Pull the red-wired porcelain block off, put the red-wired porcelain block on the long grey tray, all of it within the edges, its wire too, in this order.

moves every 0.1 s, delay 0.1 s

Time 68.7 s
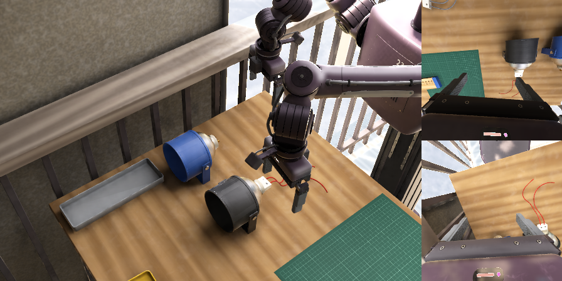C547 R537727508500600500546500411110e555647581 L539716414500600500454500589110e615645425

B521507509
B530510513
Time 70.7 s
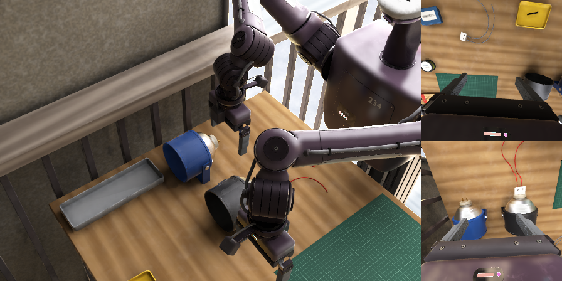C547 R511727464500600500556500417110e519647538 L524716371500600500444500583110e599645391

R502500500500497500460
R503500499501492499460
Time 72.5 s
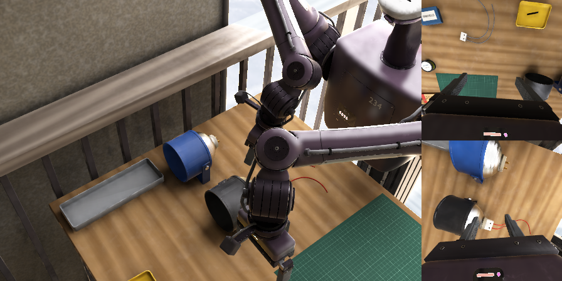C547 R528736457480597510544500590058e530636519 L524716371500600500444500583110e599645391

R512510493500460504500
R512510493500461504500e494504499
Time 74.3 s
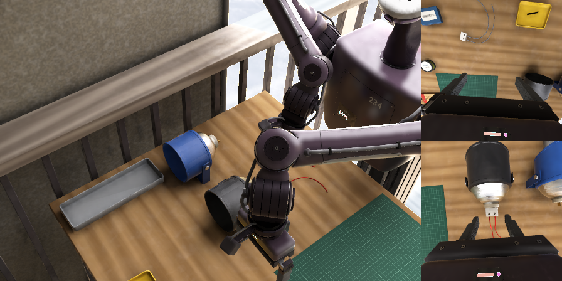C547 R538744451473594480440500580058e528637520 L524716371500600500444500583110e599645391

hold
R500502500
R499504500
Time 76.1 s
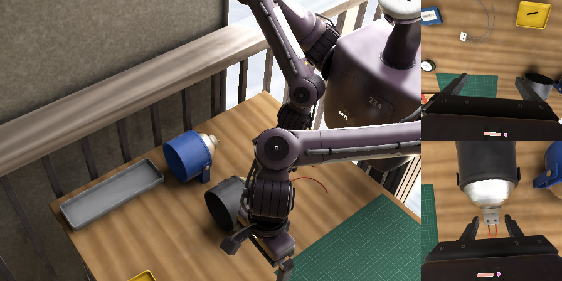C547 R535756449473594480440500580058e524642511 L524716371500600500444500583110e599645391

hold
R501499501500500500460
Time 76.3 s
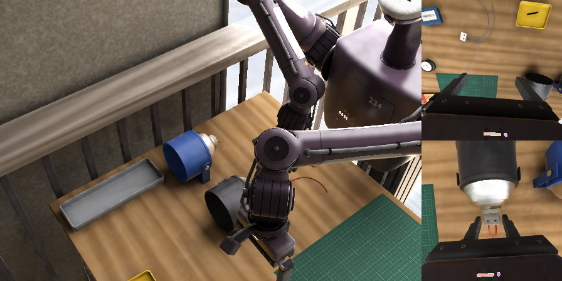C547 R535756449473594480440500580040e524642511 L524716371500600500444500583110e599645391

R501499501500500500465
hold
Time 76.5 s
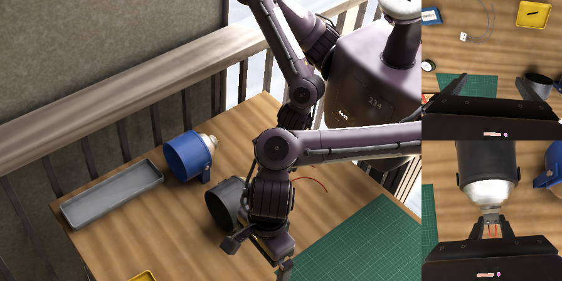C547 R535756449473594480440500580034e524642511 L524716371500600500444500583110e599645391

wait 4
R502499502
R504499503
R507499506
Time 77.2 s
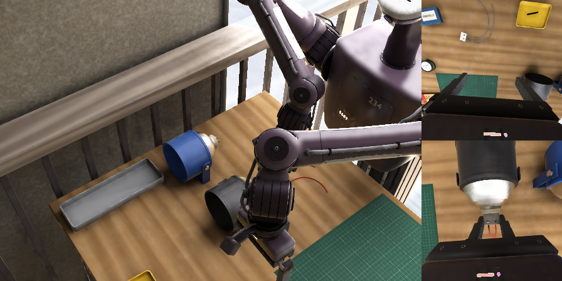C547 R535756449473594480440500580034e524642511 L524716371500600500444500583110e599645391

R511499508
R514499511
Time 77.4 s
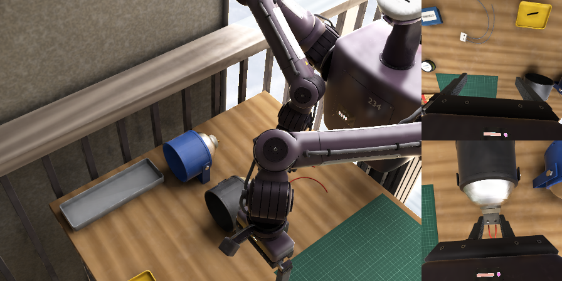C547 R535756449472594479440500580034e524642511 L524716370500600500444500583110e599645391

R516499512501499499500
R516499512
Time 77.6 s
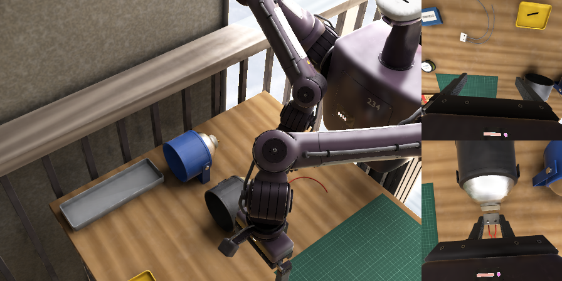C547 R537756451472594479440500580034e524641510 L524716370500600500444500583110e599645391

R510499507
R506501504e483515500
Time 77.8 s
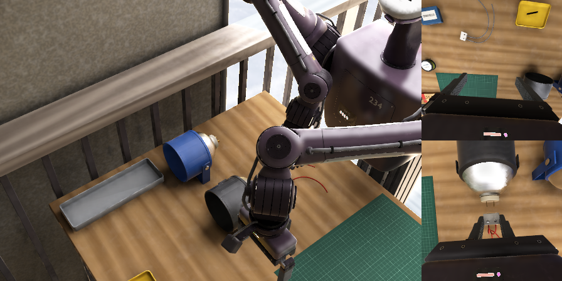C547 R541756454472594479440500580034e525641511 L525715371500600500444500583110e599645391

R504501502e469530500
R501500502e478523500
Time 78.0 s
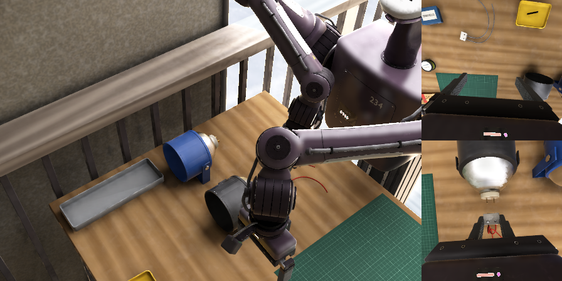C547 R542756454473594480440500580034e522643510 L525716371500600500444500583110e599645391

Re492508501
hold
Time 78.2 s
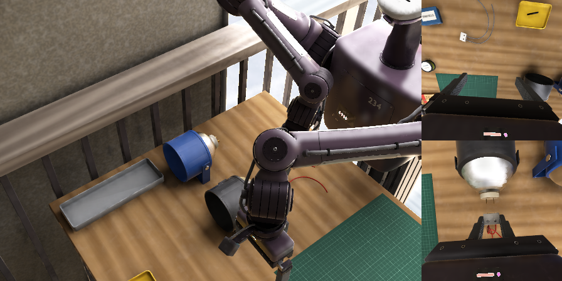C547 R541756454473594480440500580034e517649510 L524716371500600500444500583110e599645391

hold
hold
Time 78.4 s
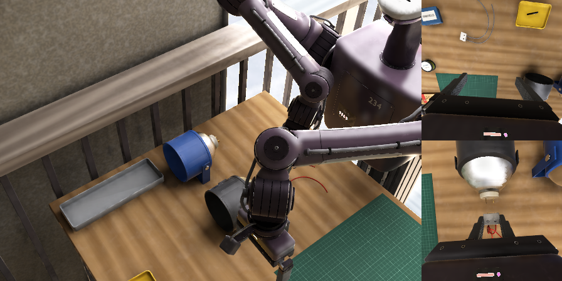C547 R542756454472594479440500580034e517649510 L524716371500600500444500583110e599645391

hold
hold
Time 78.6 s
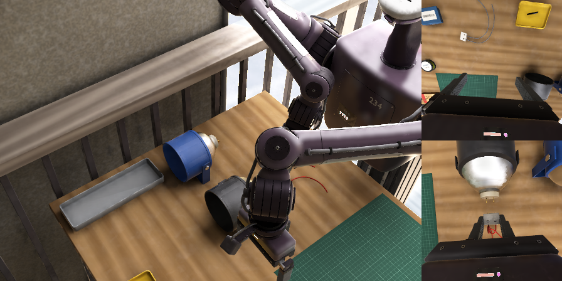C547 R542756454472594479440500580034e517649510 L524716371500600500444500583110e599645391

hold
hold
R500496500
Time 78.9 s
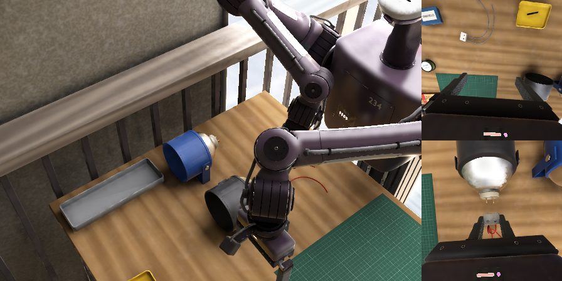C547 R541756454473594480440500580034e517649510 L524716371500600500444500583110e599645391

R499491500
R498485501
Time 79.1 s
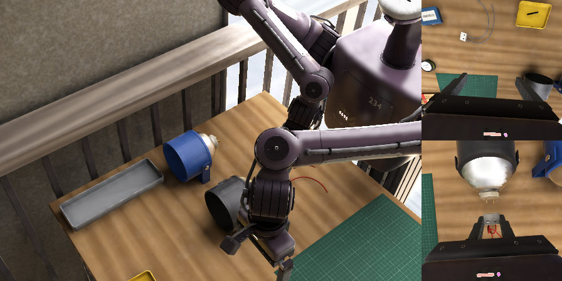C547 R541755454472594480440500580034e517649511 L524716371500600500444500583110e599645391

R498479501
R497472501
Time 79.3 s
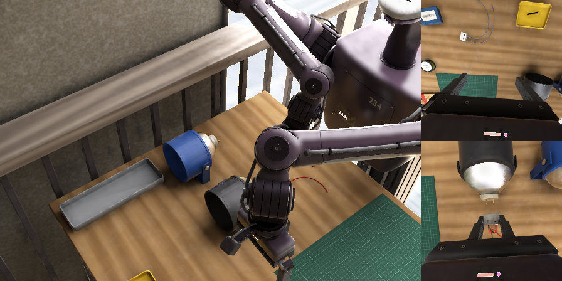C547 R541752454472594479440500580034e517648514 L524716371500600500444500583110e599645391

R495465501
R494457501
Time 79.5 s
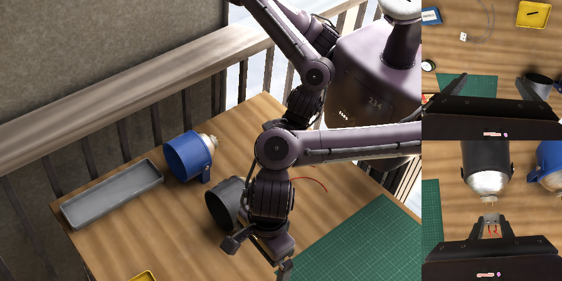C547 R540746454472594479440500580034e518646519 L524716371500600500444500583110e599645391

R493451501
R491446500e512492530
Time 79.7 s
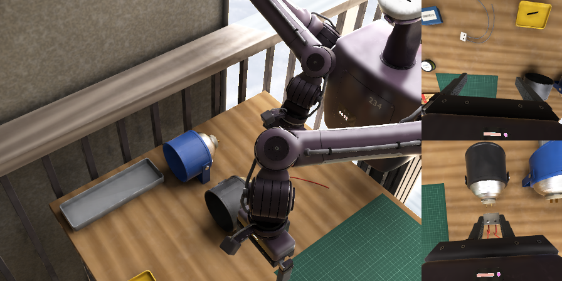C547 R538737454472594479440500580034e520644526 L524716371500600500444500583110e599645391

R490444500e514491526
R487445501e515491519
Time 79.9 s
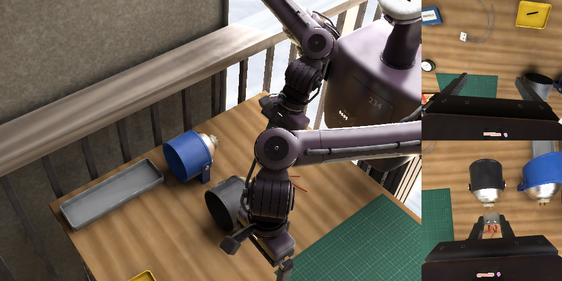C547 R536726454473594479440500580034e522643533 L524716371500600500444500583110e599645391

R484449501502500501500e520487514
R478455502503500503500e524484509
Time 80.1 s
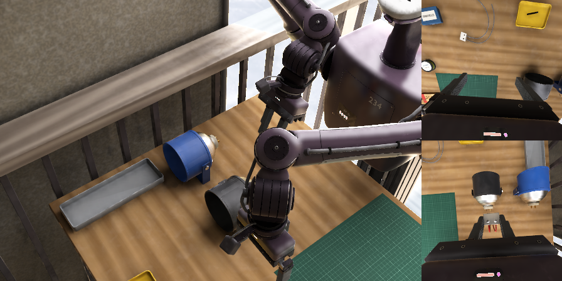C547 R533713455473594479440500580034e526641538 L524716371500600500444500583110e599645391

R472460502503499504500e522485503
R466467502504499505500e522485498
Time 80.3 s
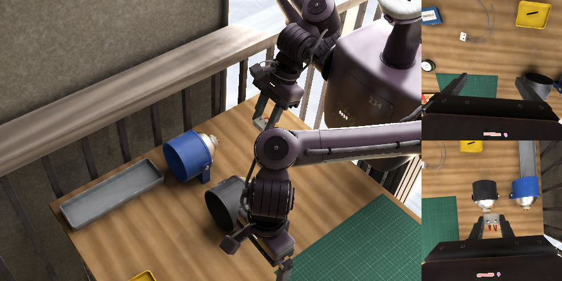C547 R528703455471594481440497580034e531637541 L524716371500600500444500583110e599645391

R459474502505499507500e520486492
R452480502506499508500e512490486
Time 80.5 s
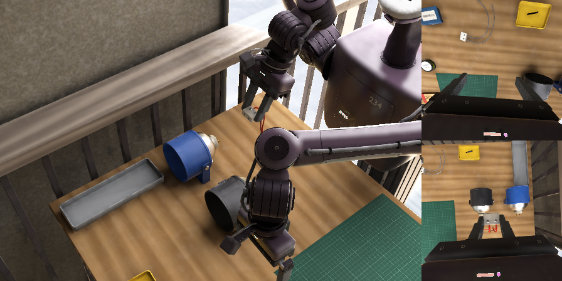C547 R521696455469594484439493579034e536634541 L524716371500600500444500583110e599645391

R447486503507499509500e505493482
R443492504508499510500e501495480
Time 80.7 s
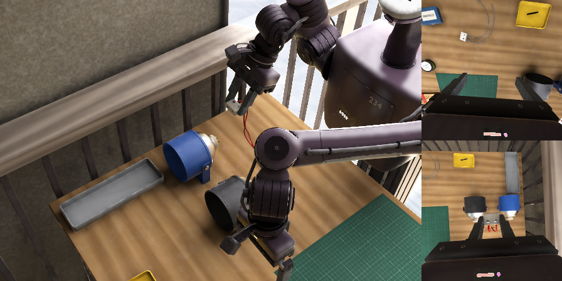C547 R511691455464592488439486578034e539632539 L524716371500600500444500583110e599645391

R440495503508498511500e497497478
R438495503508498512500e495500477
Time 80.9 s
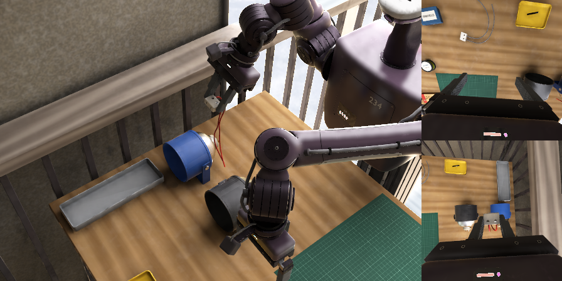C547 R498689456458590493439478576034e540631535 L524716371500600500444500583110e599645391

R439496503507499512500e493502477
R443499503506499512500e489505479
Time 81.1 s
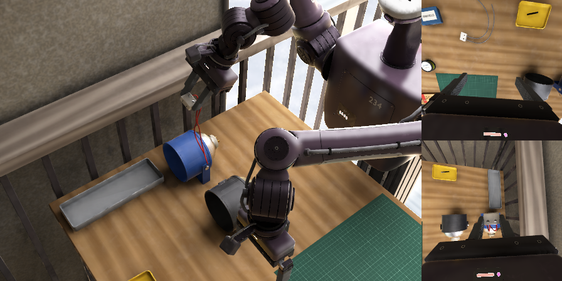C547 R484688457451587497440468574034e539630530 L524716371500600500444500583110e599645391

R447504504506499511500e484508482
R452511505506499510500
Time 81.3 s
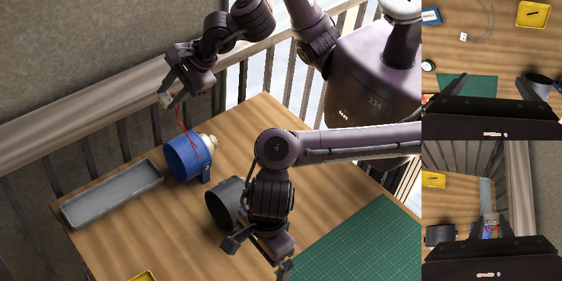C547 R471687457444583501443460572034e537631526 L524716371500600500444500583110e599645391

R458516505505499509500
R466519504504499507500
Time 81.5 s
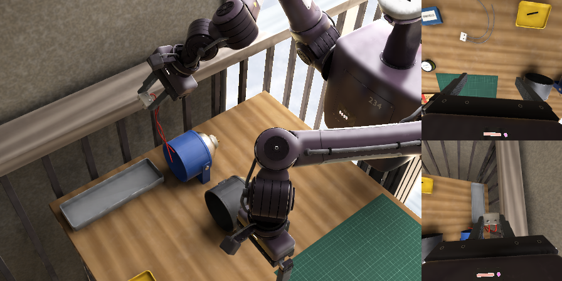C547 R460689458438578505446453569034e534633523 L524716371500600500444500583110e599645391

R472522504504499506500
R480524505503499505500e483513494
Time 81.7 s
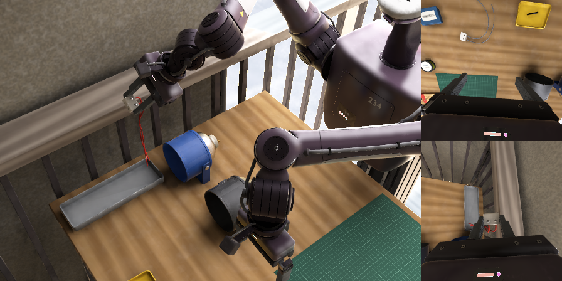C547 R452693459434575507448448567034e531635521 L524716371500600500444500583110e599645391

R487523504502500504500e481515498
R492521504501500502500
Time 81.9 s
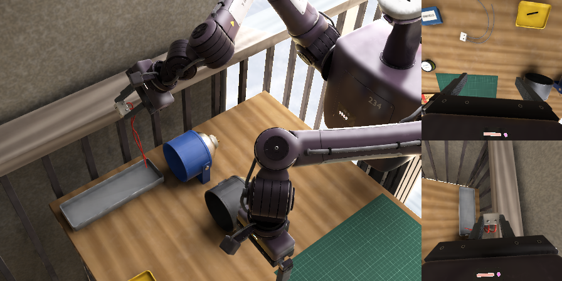C547 R447699460431572509449444566034e528637520 L524716371500600500444500583110e599645391

R495518504501500501500
R498513503501500501500
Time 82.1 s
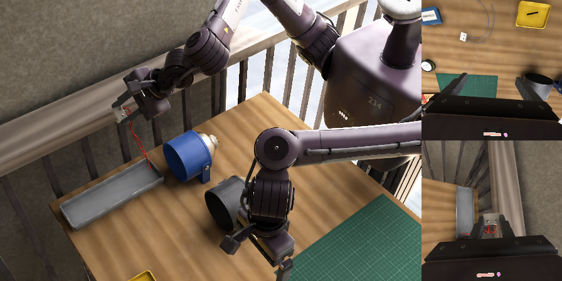C547 R444703461430571509450443565034e524640521 L524716371500600500444500583110e599645391

R500508501
R501503501
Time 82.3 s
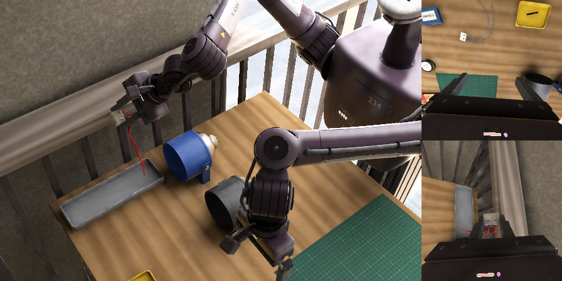C547 R443707462430570510451442565034e523641520 L524716371500600500444500583110e599645391

hold
hold
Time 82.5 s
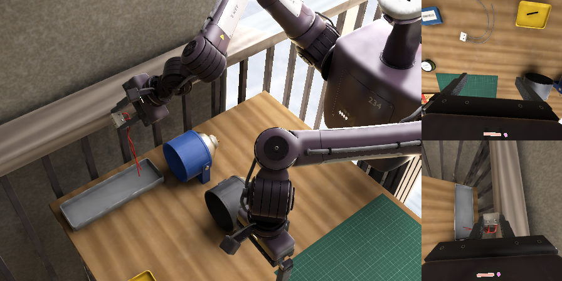C547 R443708462430570510451442564034e523641520 L524716371500600500444500583110e599645391

hold
hold
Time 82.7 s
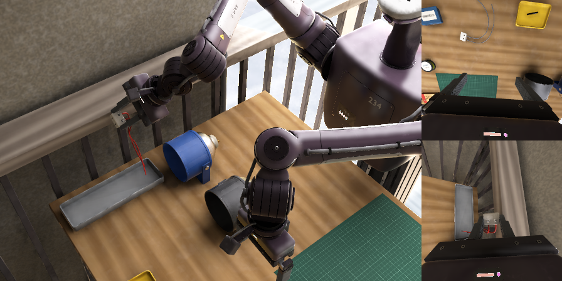C547 R443708462430570510451442565034e523641521 L524716371500600500444500583110e599645391

hold
R502498500
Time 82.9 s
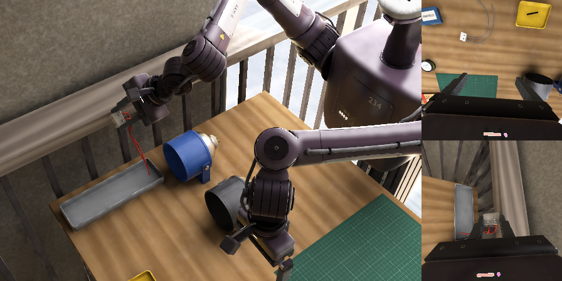C547 R443708462430570510451442565034e523641521 L524716371500600500444500583110e599645391

R503498500
hold
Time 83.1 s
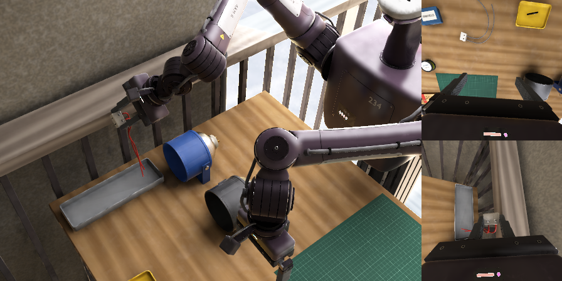C547 R443708462430570510451442565034e523641521 L524716371500600500444500583110e599645391

hold
hold
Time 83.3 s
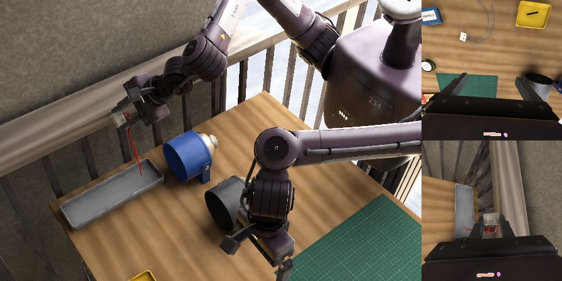C547 R444707462430570510451442565034e523641521 L524716371500600500444500583110e599645391

hold
hold
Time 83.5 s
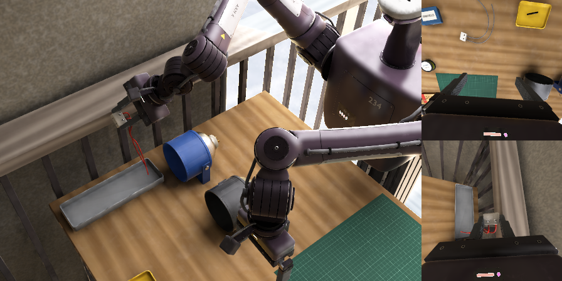C547 R444707462430570510451442565034e523641521 L524716371500600500444500583110e599645391

hold
hold
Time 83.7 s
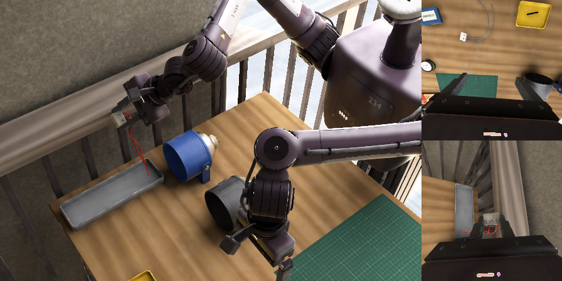C547 R444707462430570510451442565034e523641521 L524716371500600500444500583110e599645391

hold
hold
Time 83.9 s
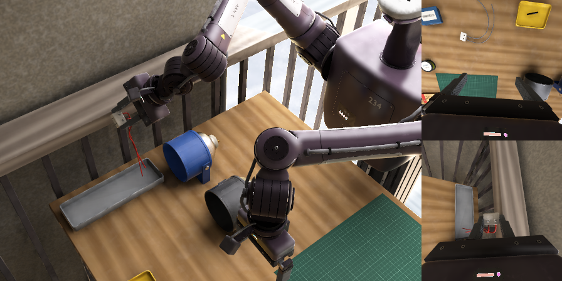C547 R444707462430570510451442565034e523641521 L524716371500600500444500583110e599645391

hold
hold
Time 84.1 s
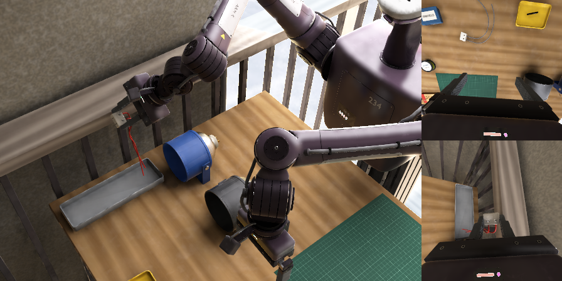C547 R444708462430570510451442565034e523641521 L524716371500600500444500583110e599645391

hold
hold
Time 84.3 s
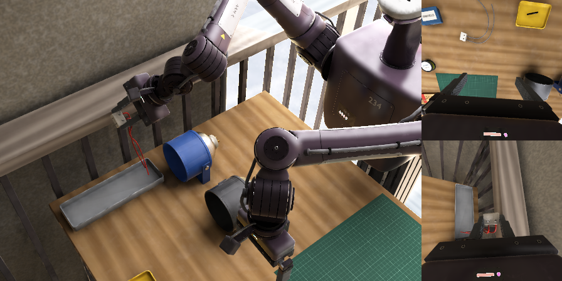C547 R444708462430570510451442565034e523641521 L524716371500600500444500583110e599645391

hold
hold
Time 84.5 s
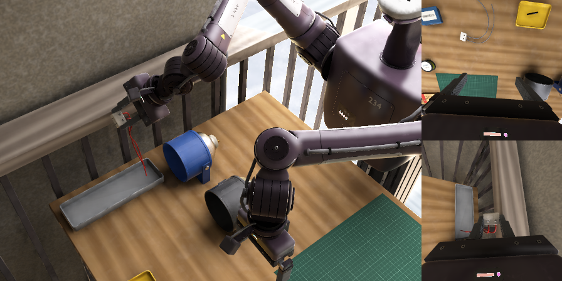C547 R444708462430570510451442565034e523641521 L524716371500600500444500583110e599645391

hold
hold
